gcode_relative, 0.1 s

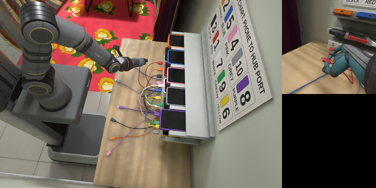R 428 247 97, 6 59 -80, 99 6 13, 3, tips 16 27 90, 16 48 92, 5 38 53. Base. Camera 459 -325 832, -1 46 -89, 99 10 4

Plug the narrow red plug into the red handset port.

G91 G1 X4.3 Y-2.9 Z1.2 A0.2 B0.2 C-4.6 S0.0
